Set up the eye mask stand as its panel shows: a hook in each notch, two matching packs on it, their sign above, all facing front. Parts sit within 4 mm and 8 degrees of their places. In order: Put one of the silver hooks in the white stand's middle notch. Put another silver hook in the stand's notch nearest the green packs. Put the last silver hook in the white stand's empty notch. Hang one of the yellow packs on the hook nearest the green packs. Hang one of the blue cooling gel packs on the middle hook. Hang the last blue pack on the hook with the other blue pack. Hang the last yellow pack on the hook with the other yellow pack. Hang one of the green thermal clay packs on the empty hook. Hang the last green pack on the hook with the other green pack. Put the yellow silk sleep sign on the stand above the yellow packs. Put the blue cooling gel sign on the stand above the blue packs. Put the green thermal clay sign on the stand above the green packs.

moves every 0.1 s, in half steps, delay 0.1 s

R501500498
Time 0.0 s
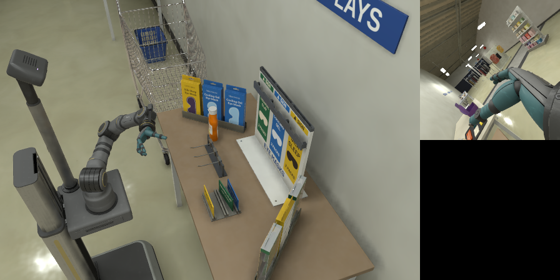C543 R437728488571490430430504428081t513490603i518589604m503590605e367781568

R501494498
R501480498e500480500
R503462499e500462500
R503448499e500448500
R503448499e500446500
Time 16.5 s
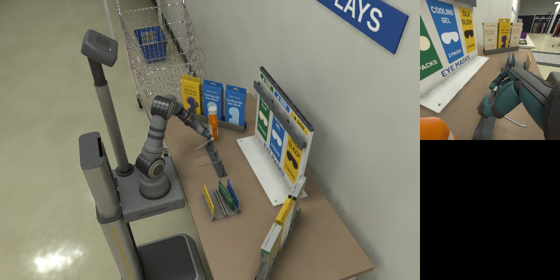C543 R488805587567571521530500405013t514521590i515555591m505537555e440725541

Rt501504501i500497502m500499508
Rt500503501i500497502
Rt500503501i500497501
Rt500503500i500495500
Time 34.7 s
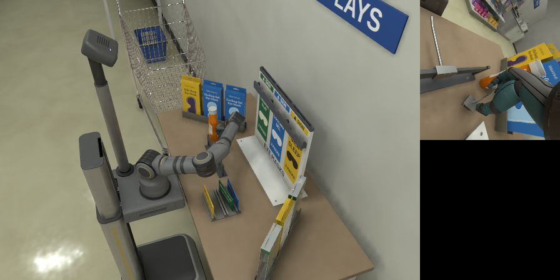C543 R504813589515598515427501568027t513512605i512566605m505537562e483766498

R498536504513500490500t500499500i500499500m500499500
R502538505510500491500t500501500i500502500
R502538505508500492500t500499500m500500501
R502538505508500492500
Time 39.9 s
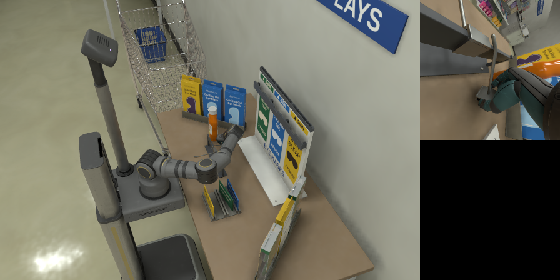C543 R505830592518596522423500564014t513520604i513557605m506537553e485775497

R507480505483504514500t501505499i501496499m500501500
R504486502t501503500i501497500m500501501
Rm500500502
hold
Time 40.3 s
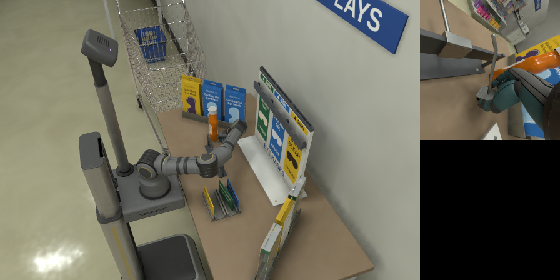C543 R506827593511599513425500566015t513520604i513557605m505538554e486773503

Ri500496499
hold
hold
hold
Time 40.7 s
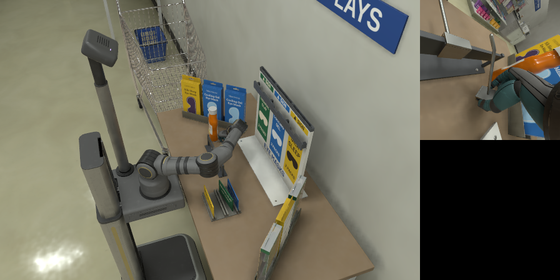C543 R506827592511599513425500566015t513519604i513557605m505537555e486773503

Rt501506499i501495499
hold
Rt500508499i501493499m500500499
hold
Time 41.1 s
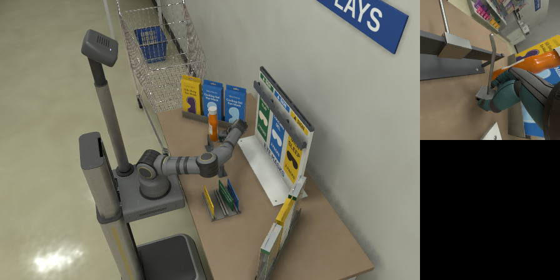C543 R506827592511599513425500566014t513520604i513557605m505537555e486773503

hold
hold
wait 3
R502500496497504503500
R506500492492508508500
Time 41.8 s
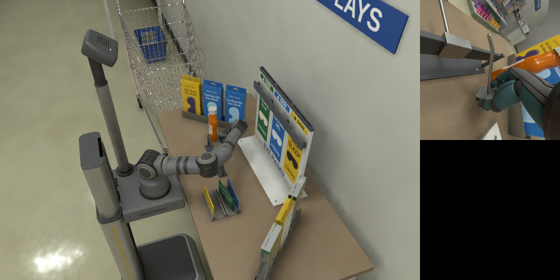C543 R506827592511599513425500566014t513520605i513557606m506537554e486773503

R509500484486518513500
R514500478481524518500
R516500472480530522500
R521502468479532524500
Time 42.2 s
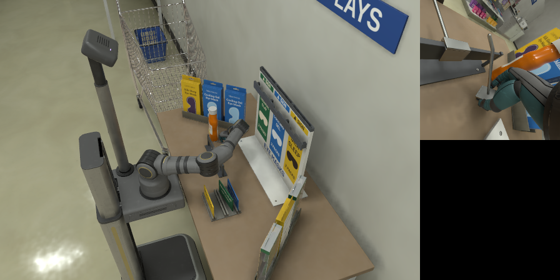C543 R507827590506600506430500571014t513520605i513557606m506537554e486772504

R521502466478532525500
R522502464479532528500
R525502463482534527500
R527504457484534528500
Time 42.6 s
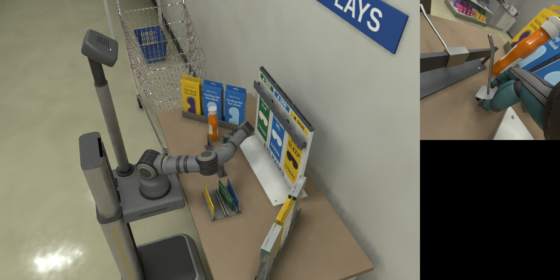C543 R510827585492599494444500583014t513520605i513557606m506537554e486771505

R529504454484534528500
R530506450485534529500e499518487
R534506447487536529500e501530483
R536508442490536528500e502540479
